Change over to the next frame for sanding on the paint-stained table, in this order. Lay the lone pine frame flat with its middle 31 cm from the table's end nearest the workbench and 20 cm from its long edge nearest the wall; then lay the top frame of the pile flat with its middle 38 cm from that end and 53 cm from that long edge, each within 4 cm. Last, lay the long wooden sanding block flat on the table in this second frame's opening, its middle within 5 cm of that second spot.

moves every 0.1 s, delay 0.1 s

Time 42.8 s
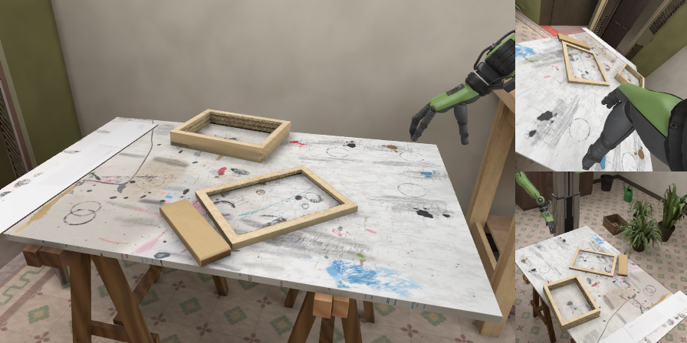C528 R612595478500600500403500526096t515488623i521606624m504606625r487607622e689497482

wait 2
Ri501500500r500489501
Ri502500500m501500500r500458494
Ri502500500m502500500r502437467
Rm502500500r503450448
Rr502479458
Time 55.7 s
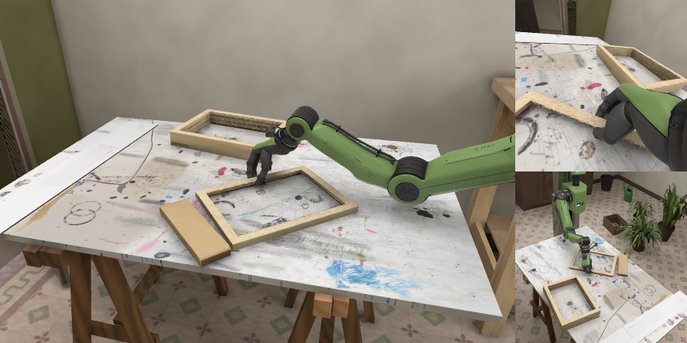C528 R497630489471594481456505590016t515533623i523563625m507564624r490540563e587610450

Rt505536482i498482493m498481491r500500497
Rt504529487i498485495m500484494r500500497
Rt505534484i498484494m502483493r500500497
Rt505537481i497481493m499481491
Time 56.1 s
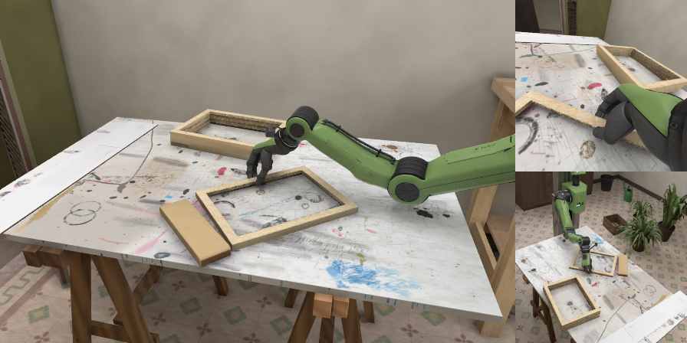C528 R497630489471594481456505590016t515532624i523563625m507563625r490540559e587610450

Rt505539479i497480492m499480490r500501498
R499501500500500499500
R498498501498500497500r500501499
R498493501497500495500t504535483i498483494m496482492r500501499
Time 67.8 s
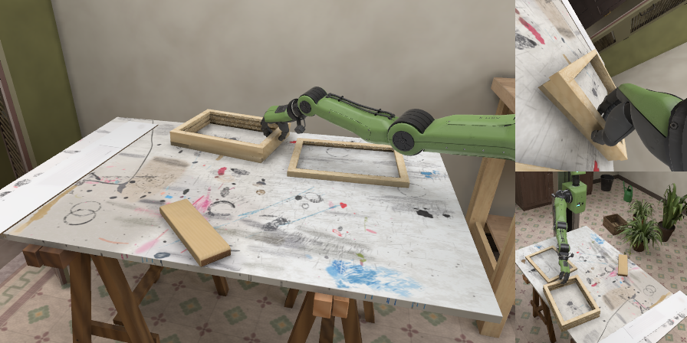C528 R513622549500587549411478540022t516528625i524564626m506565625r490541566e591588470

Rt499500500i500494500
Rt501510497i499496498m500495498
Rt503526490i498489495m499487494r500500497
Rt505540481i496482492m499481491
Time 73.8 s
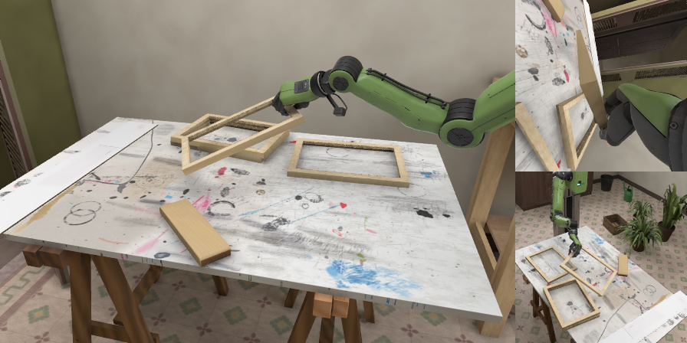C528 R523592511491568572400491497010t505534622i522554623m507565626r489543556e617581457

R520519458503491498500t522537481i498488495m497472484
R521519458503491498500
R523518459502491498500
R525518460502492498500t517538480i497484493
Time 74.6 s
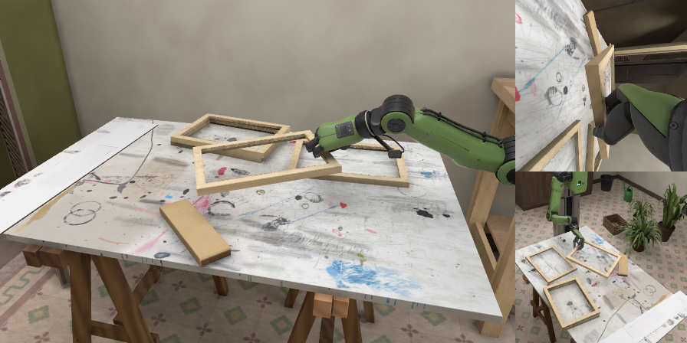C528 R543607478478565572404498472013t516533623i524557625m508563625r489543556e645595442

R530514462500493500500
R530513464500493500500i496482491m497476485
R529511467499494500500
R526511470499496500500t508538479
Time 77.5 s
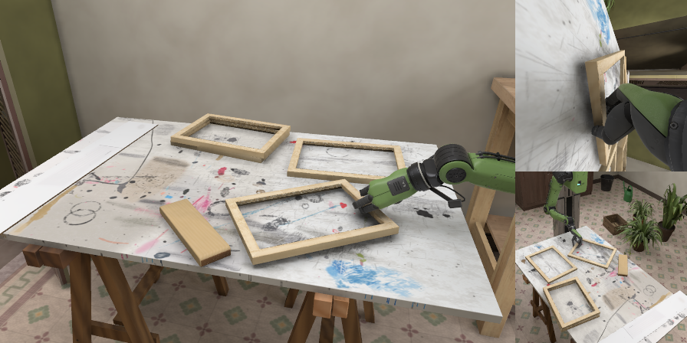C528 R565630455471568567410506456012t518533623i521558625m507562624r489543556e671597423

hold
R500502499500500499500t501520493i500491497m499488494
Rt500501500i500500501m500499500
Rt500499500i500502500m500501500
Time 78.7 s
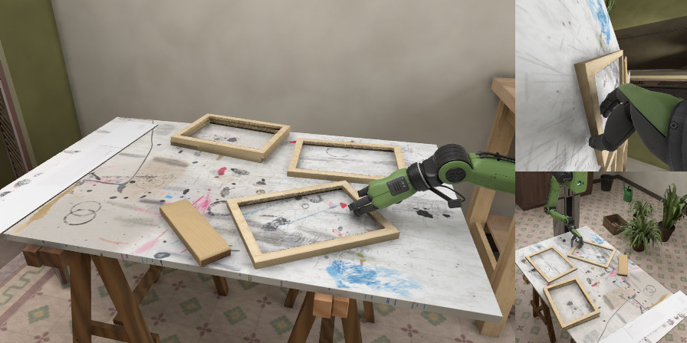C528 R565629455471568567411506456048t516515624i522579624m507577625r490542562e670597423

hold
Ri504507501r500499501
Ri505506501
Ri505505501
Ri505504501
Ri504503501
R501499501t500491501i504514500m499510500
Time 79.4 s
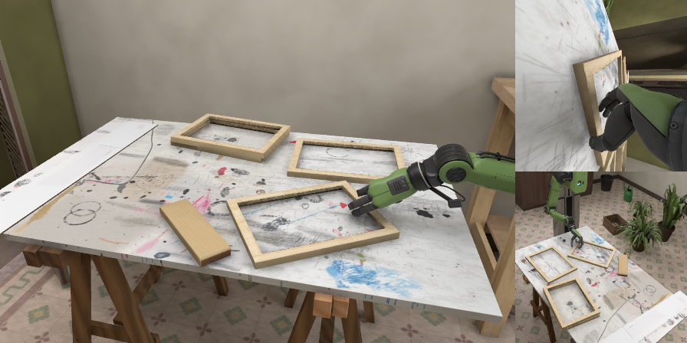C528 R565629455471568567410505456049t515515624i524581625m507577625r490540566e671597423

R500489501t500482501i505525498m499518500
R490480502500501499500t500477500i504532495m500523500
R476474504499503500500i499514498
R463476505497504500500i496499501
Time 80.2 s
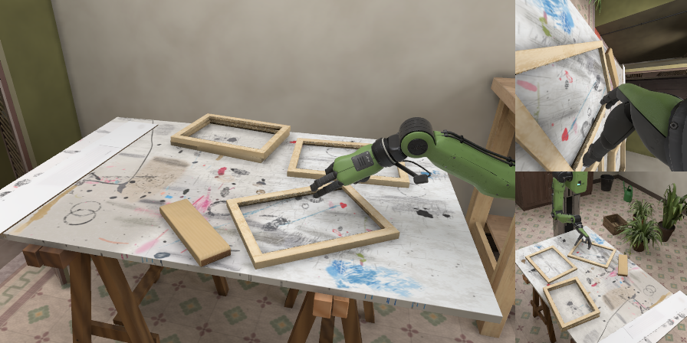C528 R540615457478575563407504463096t515491624i524603625m507603626r490540566e640600424

R448485495494501500500
R448485494494500500500
R449484492494500499500
R450483490494499499500
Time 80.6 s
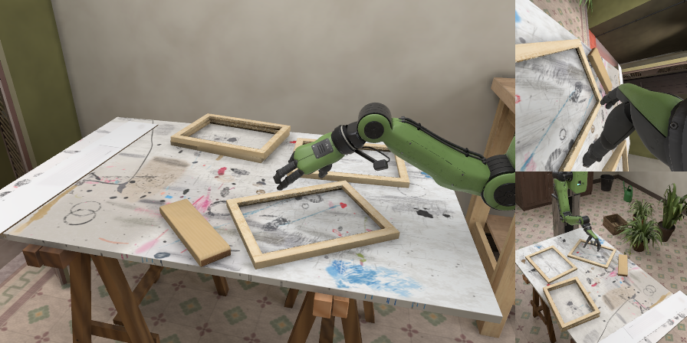C528 R519609455479580556407501464096t515491624i524603625m507603626r490540566e617594423

R450481488495498500500
R451481486496497500500
R452479484496497500500
R454478482496497500500
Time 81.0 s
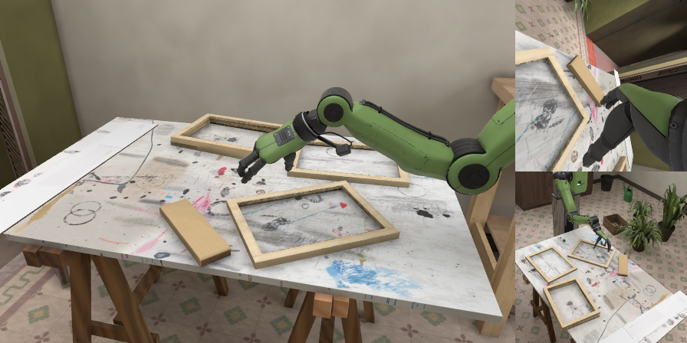C528 R499602450478584550408500461096t515491624i524603625m507603626r490540566e597583422

R455477480497496500500
R457476478497495500500
R459474476498495500500
R462474476498495499500
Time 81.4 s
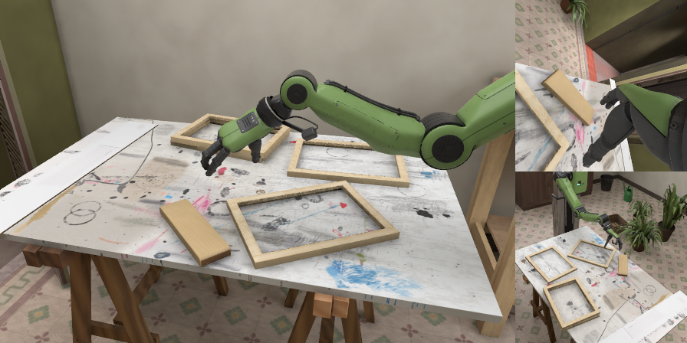C528 R480592442476586545411498455096t515491624i524603625m507603626r490540566e581567420

R467476476499495499500
R473478477499495500500
R479481478500496500500
R484483482500496500500
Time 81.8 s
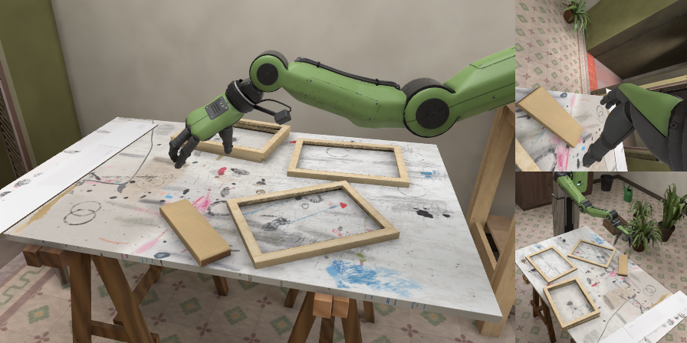C528 R468583432474587543414499450096t515491624i524603625m507603626r490540566e571551418

R487486485500497500500
R492491489500498500500
R496496495
hold
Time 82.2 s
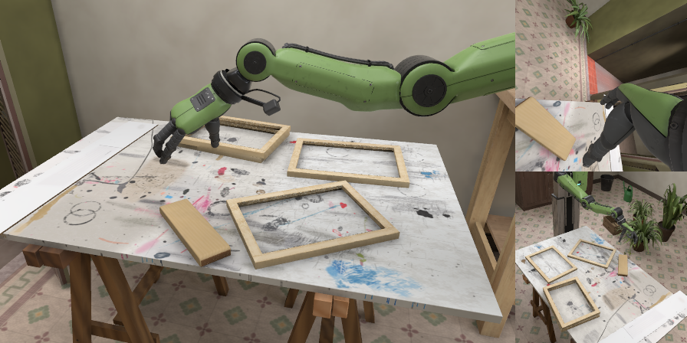C528 R464579428473587542415500447096t515491624i524603625m507603626r490540566e568544417

hold
hold
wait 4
R500502500
R500506500e500506500
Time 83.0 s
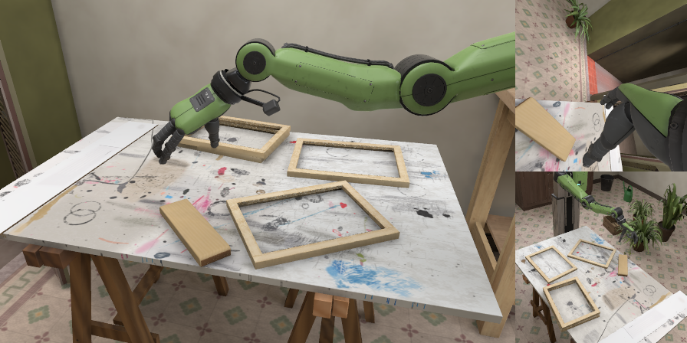C528 R464579428473587542415499447096t515491624i524603625m507603626r490540566e568544417

R501513500e500513500
R500519500e500518500
R500524500e500520500
R500523500e500520500
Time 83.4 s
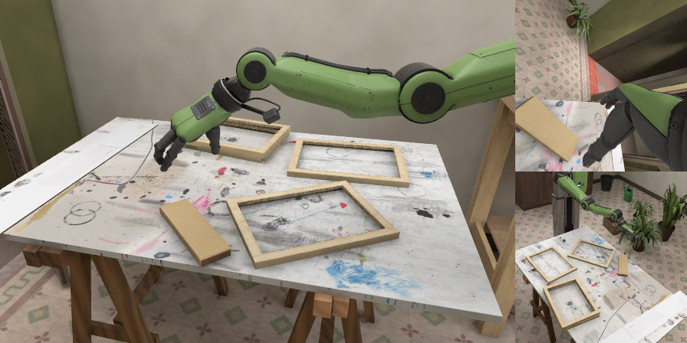C528 R465585428473587542415500447096t515491624i524603625m507603626r490540566e568550417

R500519500e500518500
R500516500e499517500
R500516500e499517500
R500518500e499518500
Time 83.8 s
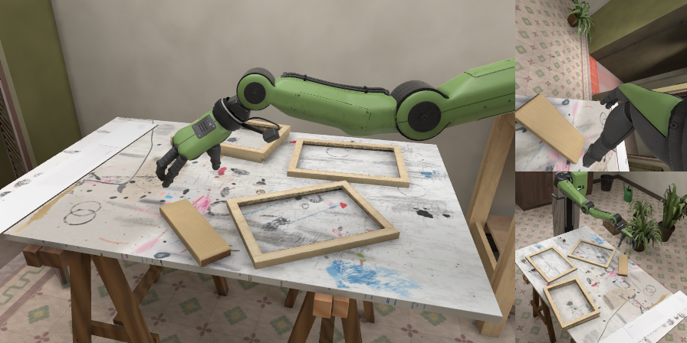C528 R465593428473587542415500447096t515491624i524603625m507603626r490540566e568558417

R500518500e499518500
R500518500e500518500
R500518500e500518500
R500518500e500518500
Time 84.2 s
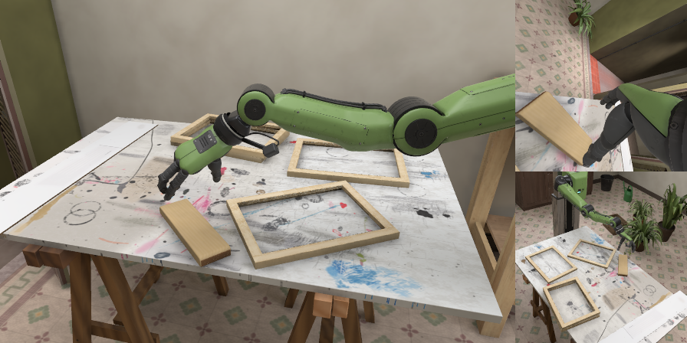C528 R465601428473587542415499447096t515491624i524603625m507603626r490540566e568566417

R500518500e499518500
R500518500e499518500
R500518500e500518500
R500517500e500518500
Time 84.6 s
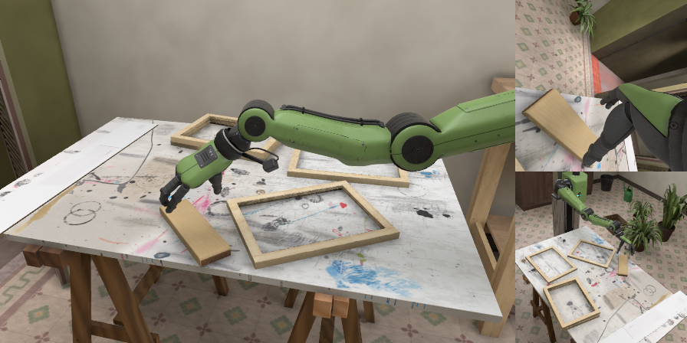C528 R465608428473587542415500447096t515491624i524603625m507603626r490540566e568573417

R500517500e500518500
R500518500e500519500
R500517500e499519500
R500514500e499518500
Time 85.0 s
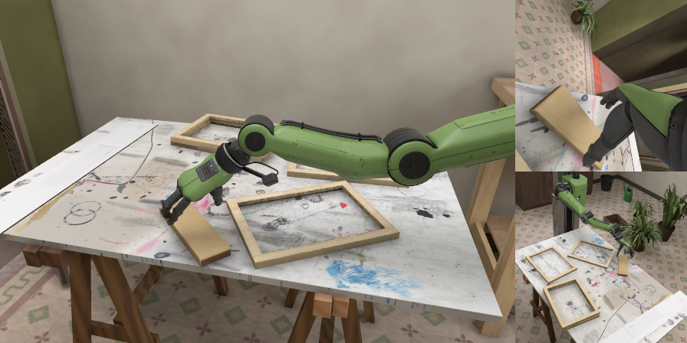C528 R465616428473587542415500447096t515491624i524603625m507603626r490540566e568581417

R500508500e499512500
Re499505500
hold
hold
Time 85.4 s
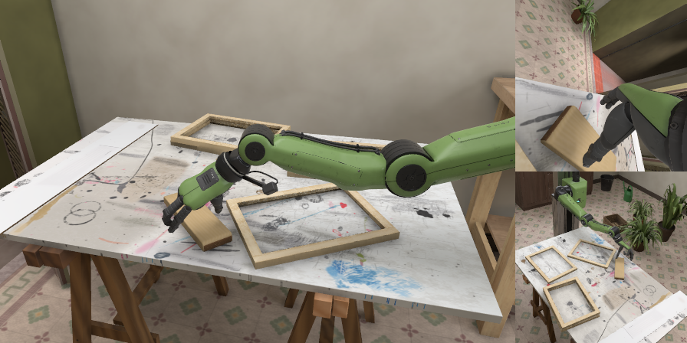C528 R464619428473587542415500447096t515491624i524603625m507603626r490540566e568584417

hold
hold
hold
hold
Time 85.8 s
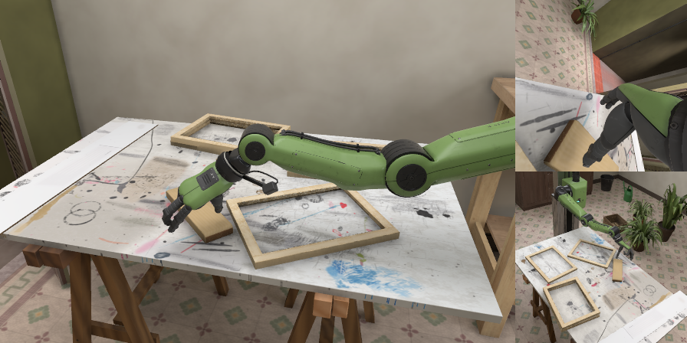C528 R464619428473587542415500447096t515491624i524603625m507603626r490540566e568584417

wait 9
R500498509502500501500
R500497518504500503500
R500496526506500504500
R501497528507500504500
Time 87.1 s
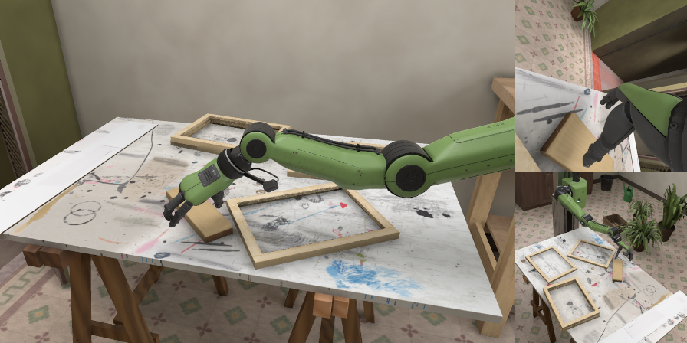C528 R464618434471584546415499447096t515491624i524603625m507603626r490540566e569586419

R501497528507500504500
R501500526507500504500
R501504521506500503500
R501508516504500502500
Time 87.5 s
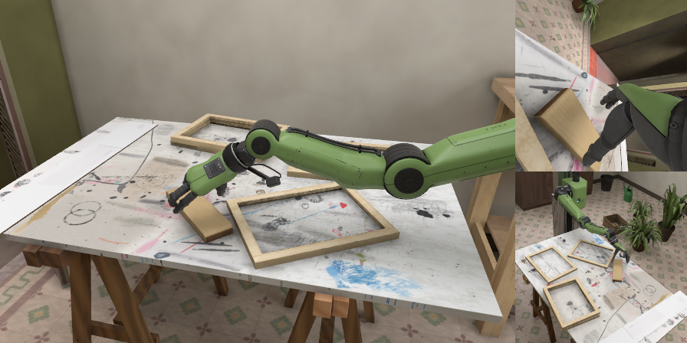C528 R465617445466577553415500447096t515491624i524603625m507603626r490540566e571589423

R501506508
R501503503501500501500
R500500500
hold
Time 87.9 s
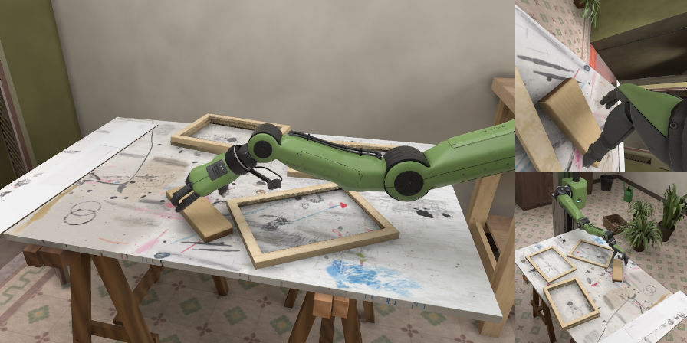C528 R465619447465576555415500447096t515491624i524603625m507603626r490540566e572591424

R500501500
R499508500
R499516500
R499519500
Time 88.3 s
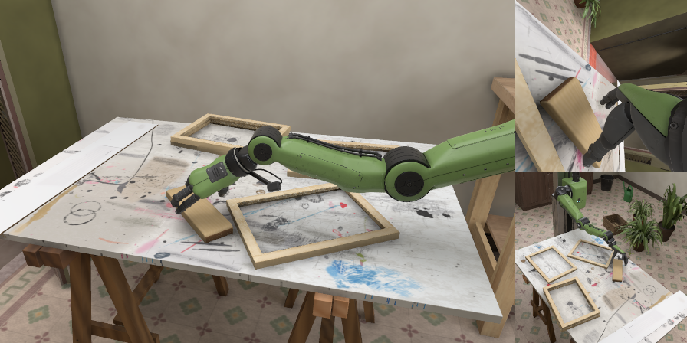C528 R465622447465576555415500447096t515491624i524603625m507603626r490540566e572591424

R500518500
R500515500
R500513500
R500508500
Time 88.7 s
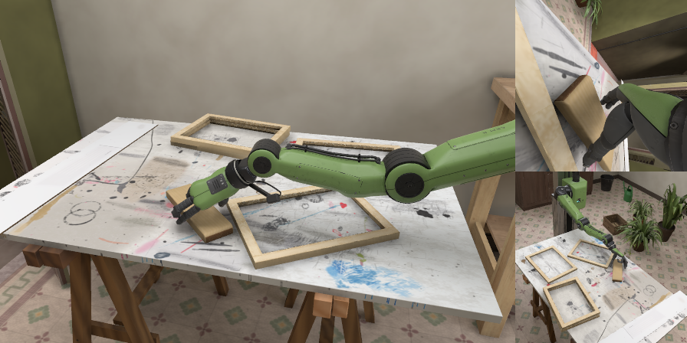C528 R465629447465576555415500447096t515491624i524603625m507603626r490540566e572592424

hold
hold
Rt500506501i500494501m500496500
Ri500493501
Rt500505500i500494500m500496500
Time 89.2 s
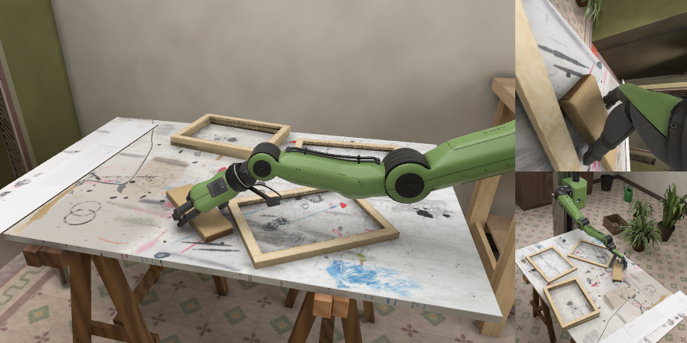C528 R465629448465576555415500447089t515495625i524598626m507600625r490540566e572592424

Rt500503500i500496500m500495500
Rt500503500i500496500
Rt500504500i500495500m500495500
Rm500495500
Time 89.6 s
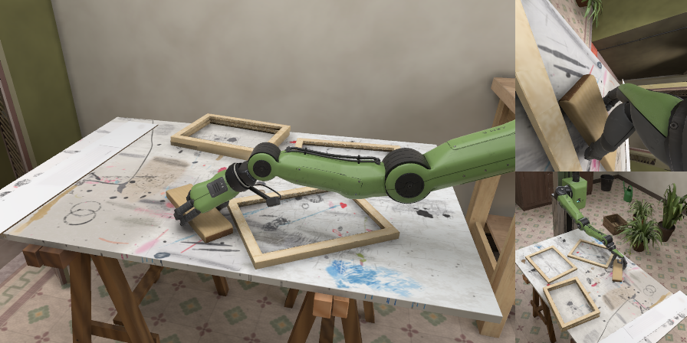C528 R465629447465576555415500447079t515499625i524593625m507594625r490540566e572592424

Rt500503500i500495500m500495500
Rt500504500i500495500m500495500
Ri500495500m500495500
Rt500503500i500495500m500495500
Rt499500500i500499500m500499500
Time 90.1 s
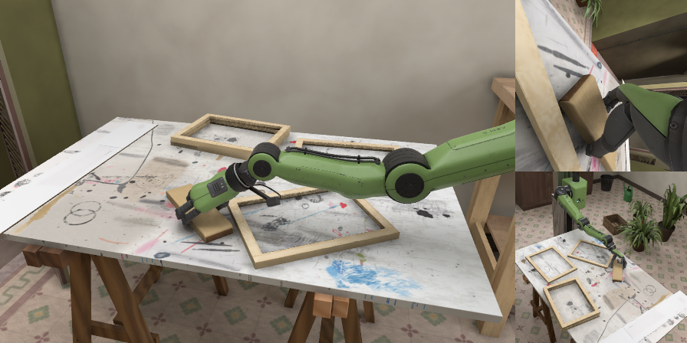C528 R465629447465576555415500447070t515503625i523587625m506587626r490540566e572592424

Rt500518500i500492500m500492499r500500499
Rt502536496i499483499m499484497r500500497
Rt503548490i499477498m499478495
Rt503546490i499476498r500500497
Rt504546489i499474497m500476494r500500497
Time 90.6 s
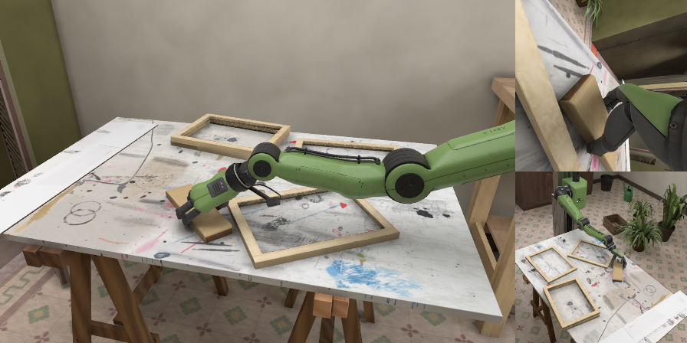C528 R465629447465576555415500447066t515507625i523587625m506587625r490540563e572592424

hold
Rr500501497
hold
R500498500r500501497e500497500
R500492500e500491500
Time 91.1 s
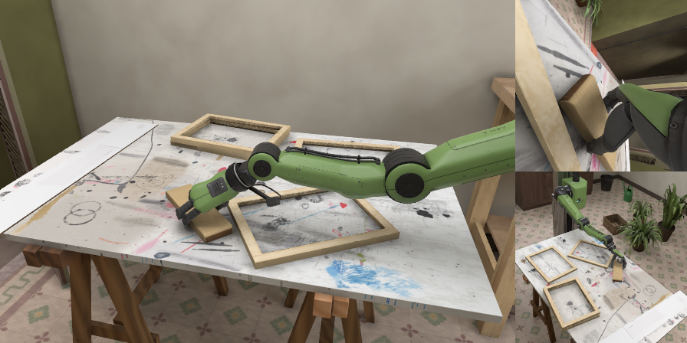C528 R465629447465576555415500447066t516507625i524587625m507587625r490541558e572592424

R500484500e500484500
R500475500r500501499e500479500
R500470500e500478500
R500473500e500479500
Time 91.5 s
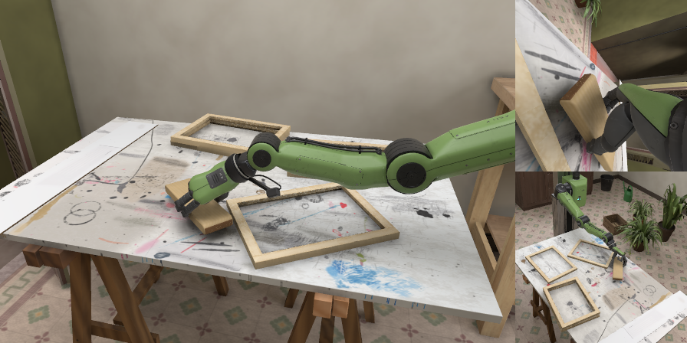C528 R465621447465576555415500447066t516507625i524587625m507587625r490542557e572584424

R500477500e500480500
R500478500e500480500
R500479500e500480500
R500479500e500480500
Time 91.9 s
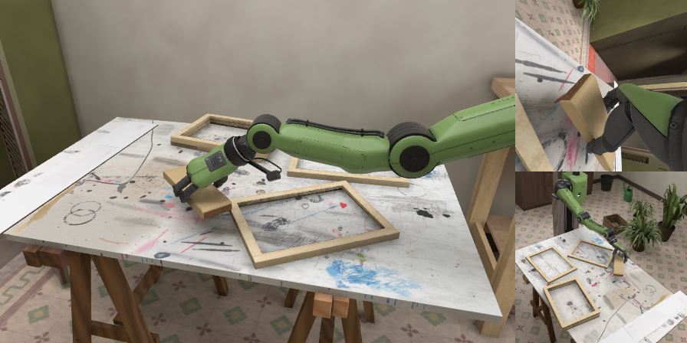C528 R464612447465576555415500447066t516507625i524587625m507587625r490542556e572576424

R501480500501500500500e500480500
R501477500e500479500
R500477500e500478500
R500478500e500479500
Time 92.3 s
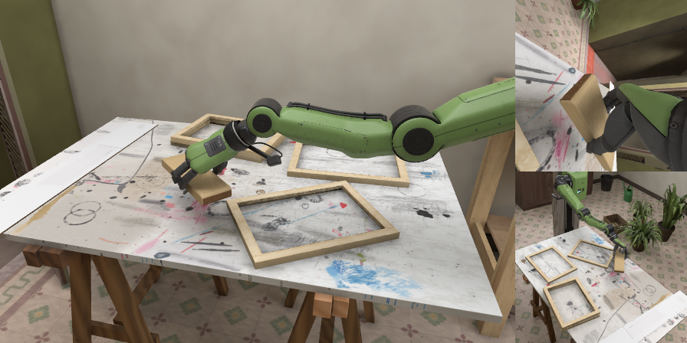C528 R465603447465576555416500446066t516507625i524587625m507587625r490542556e572567424

R500480500e500480500
R500480500e500480500
R501480500e500480500
R501479500e501479500
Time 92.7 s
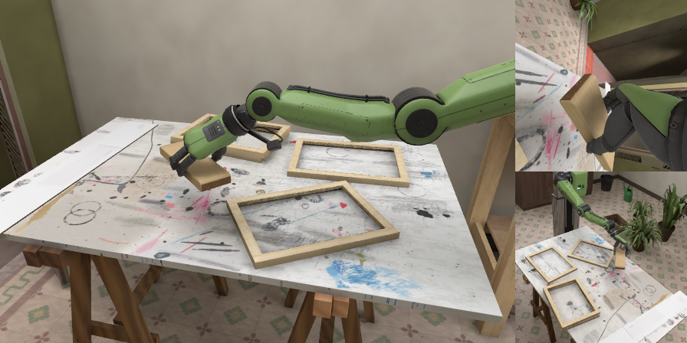C528 R465595447465576555416500446066t516507625i524587625m507587625r490542556e572558424

R500482500e500478500
R500488500e500484500
hold
hold
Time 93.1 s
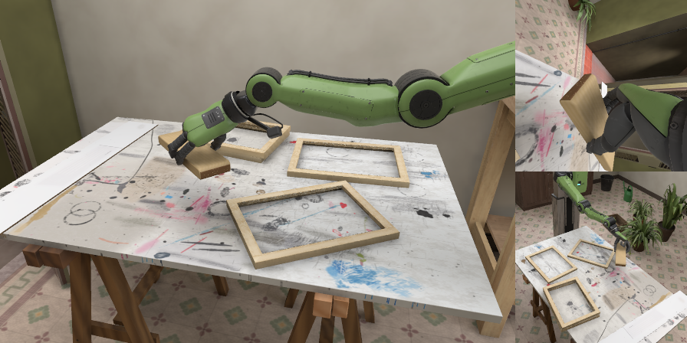C528 R465590447465576555416500447066t516507625i524587625m507587625r490542556e572552424

hold
hold
R501498501
R504499503498503500500
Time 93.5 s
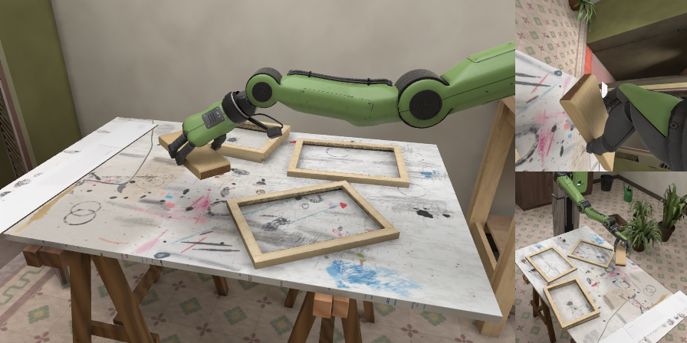C528 R465590448465576555415500447066t516507625i524587625m507587625r490542556e572552424

R509500506495506500500
R515501509492509500500
R519501511490511500500
R523502512489512499500
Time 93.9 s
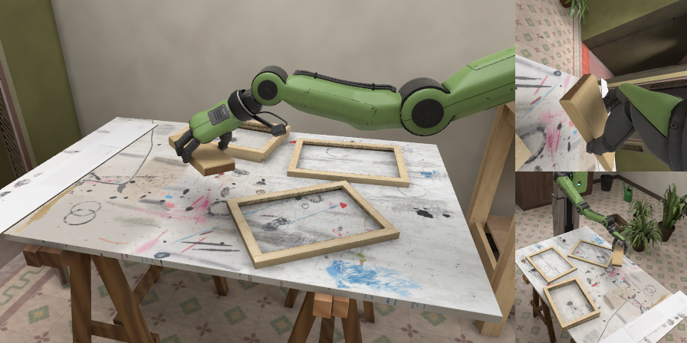C528 R470591450471581550410495457066t516507625i524587625m507587625r490542556e576558425

R526501512488513499500
R528501511488514499500
R529501511488515500500
R530501509488515500500
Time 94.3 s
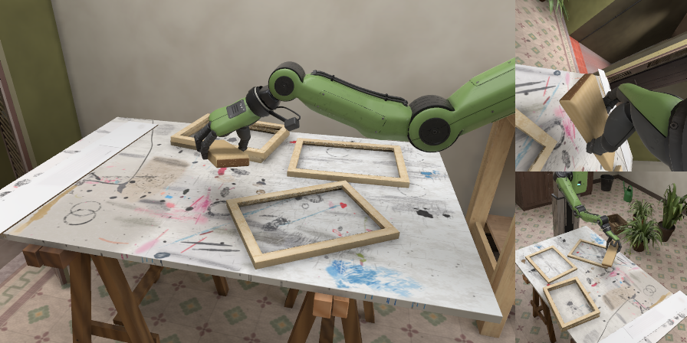C528 R482592454481590540403490476066t516506625i524587625m507587625r490542556e582568427

R531500509488515500500
R531499507488515500500
R532500506488515500500
R533500505489515500500
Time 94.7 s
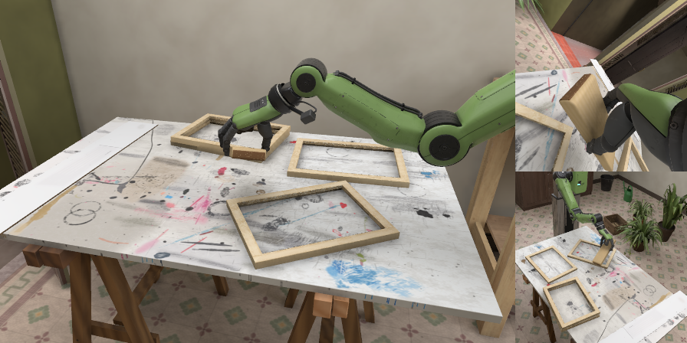C528 R495592456487595527401487500066t516506625i524587625m507587625r490542556e590576429

R533499504489515500500
R533498503489516500500
R533498502489516500500
R533499500489516501500
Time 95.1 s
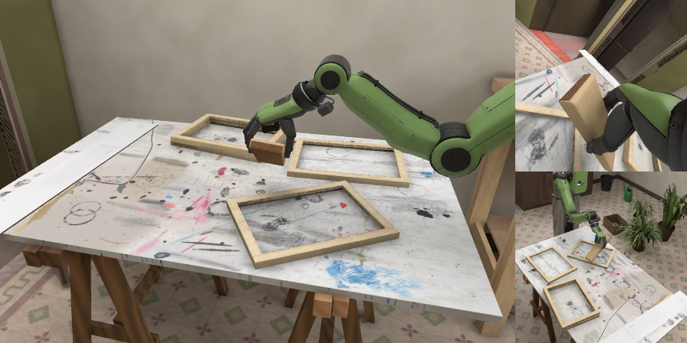C528 R509592457491599513404488524066t516506625i524587625m507587625r490542556e599582431

R532499500490516501500
R532498499490515501500
R532498498490516501500
R531498498490516501500
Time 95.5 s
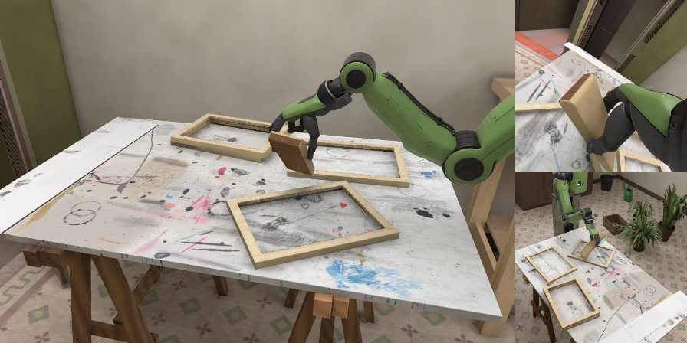C528 R522592456490600500412491547066t516506625i524587625m507587625r490542556e607588433

R529499498491515501500
R525499498492514502500
R521500497492513502500
R517500497493511501500
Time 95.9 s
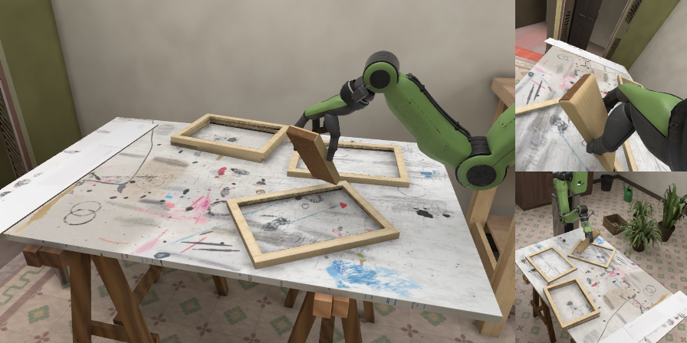C528 R533592454486599490424496565066t516506625i524587625m507587625r490542556e615591434

R514500498495509501500
R509501499496507501500
R505502499497505501500
R502501499498503500500
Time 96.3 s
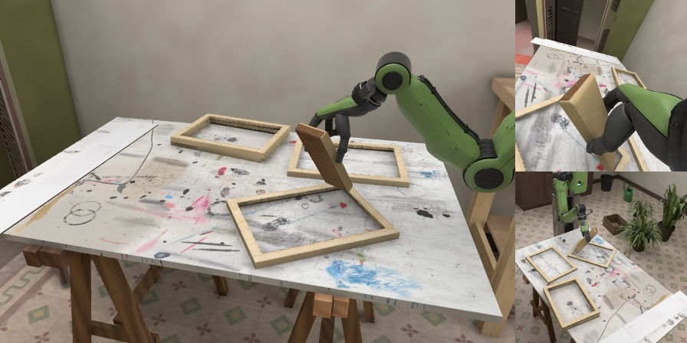C528 R537592453483597485431499573066t516506625i524587625m507587625r490542556e618592435

hold
hold
hold
R500508500
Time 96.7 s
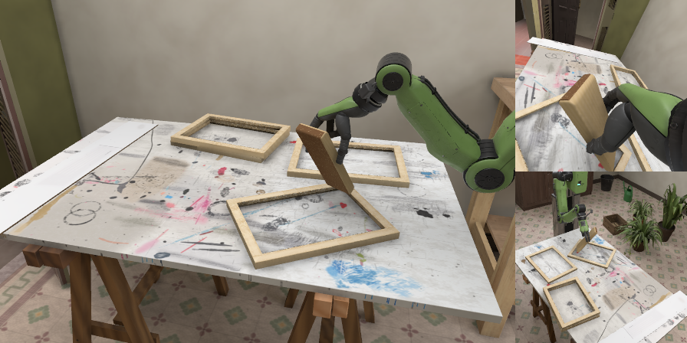C528 R537593453483597484432500573066t516506625i524587625m507587625r490542556e618592435

R499517500
R498525498499500501500
R496527496498500502500
R491526491497500504500
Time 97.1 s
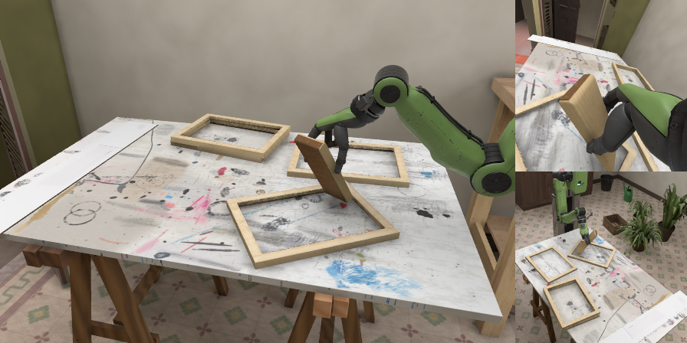C528 R536602453482597483432500573066t516506625i524587625m507587625r490542556e623595432

R486523486496500505500
R485524484495500505500
R486526485495500505500
R488527487496500505500t504547489m498478496r500501499
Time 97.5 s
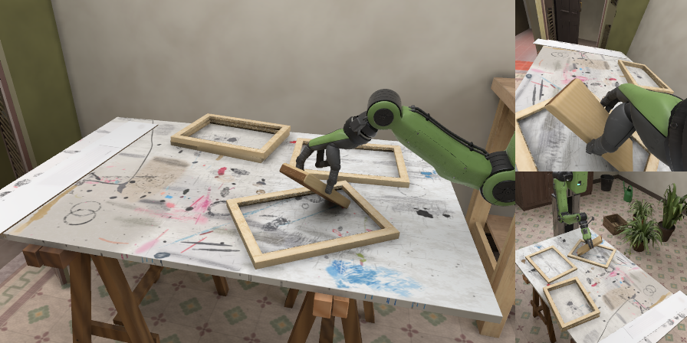C528 R529611447476594477431500573066t516506625i524586626m507586624r490542556e625597426

R489527489496500505500
R491526491
R493525492497500503500
R495522494
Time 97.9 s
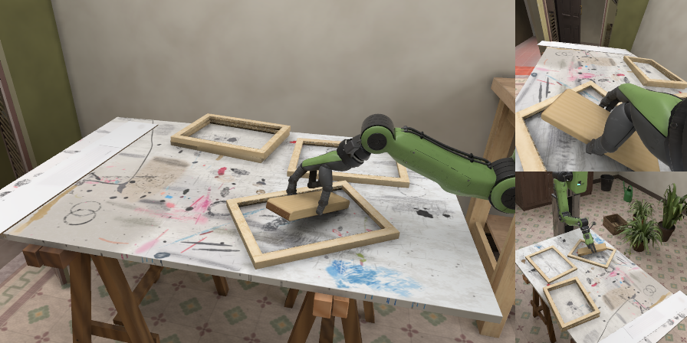C528 R525622443471592473431500573066t516506625i524586626m506586625r490543555e626598422

R497519495
R498515496499500501500
R498512497499501501500
R499507498
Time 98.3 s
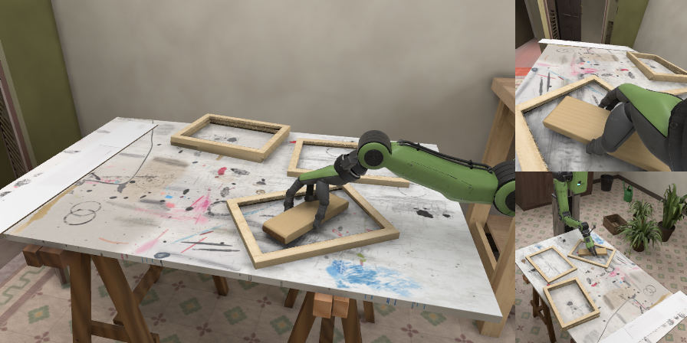C528 R524629442470591472431500573066t516506625i524586626m506586625r490543555e627598421

hold
hold
Rt501525498i498488499m500489499
Rt499500500i500499500m500499500
Rt500499500i500501500m500501500
